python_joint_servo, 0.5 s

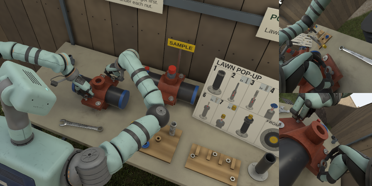R joints 88 45 -54 82 120 -80 -13, 598 -41 93, 9 0 -100, 9 100 1, 11, tips 15 22 91, 15 54 91, 5 38 52. L joints 107 61 -84 117 119 -51 3, 446 22 92, -1 0 -100, -8 100 0, 11, tips 15 -22 91, 15 -54 91, 5 -38 53. Torso joints 149. Base. Camera -132 -503 1018, 58 26 -77, 40 -92 -1
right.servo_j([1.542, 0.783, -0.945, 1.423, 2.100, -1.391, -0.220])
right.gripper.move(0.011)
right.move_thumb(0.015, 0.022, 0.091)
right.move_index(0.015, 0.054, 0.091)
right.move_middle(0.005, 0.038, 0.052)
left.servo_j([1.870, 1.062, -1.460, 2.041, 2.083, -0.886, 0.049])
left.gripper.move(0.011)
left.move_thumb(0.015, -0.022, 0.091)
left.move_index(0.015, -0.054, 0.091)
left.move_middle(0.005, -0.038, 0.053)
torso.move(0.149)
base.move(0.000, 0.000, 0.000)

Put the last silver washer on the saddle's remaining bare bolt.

right.servo_j([1.500, 0.779, -0.944, 1.442, 2.047, -1.348, -0.244])
right.gripper.move(0.000)
right.move_thumb(0.015, 0.031, 0.087)
right.move_index(0.016, 0.046, 0.088)
left.servo_j([1.834, 1.049, -1.474, 2.040, 2.029, -0.858, 0.046])
left.gripper.move(0.000)
left.move_thumb(0.015, -0.031, 0.088)
left.move_index(0.017, -0.045, 0.088)
left.move_middle(0.005, -0.038, 0.054)
